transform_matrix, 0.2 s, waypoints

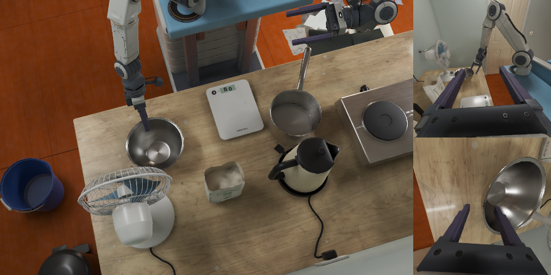R 598 -429 87, 40 -1 -91, 91 -1 40, 57. L 586 60 427, -16 -97 -15, -98 15 9, 80. Camera 1165 -351 1365, -33 8 -94, 28 96 -1
right matrix: 0.015 0.915 0.404 0.598 1.000 -0.012 -0.010 -0.429 -0.004 0.404 -0.915 0.087; gripper: 0.057
left matrix: 0.063 -0.985 -0.163 0.586 -0.165 0.151 -0.975 0.060 0.984 0.088 -0.153 0.427; gripper: 0.080

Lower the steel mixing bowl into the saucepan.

right matrix: 0.018 0.917 0.399 0.602 1.000 -0.017 -0.007 -0.418 0.000 0.399 -0.917 0.087
left matrix: 0.063 -0.985 -0.163 0.585 -0.165 0.151 -0.975 0.060 0.984 0.088 -0.153 0.427
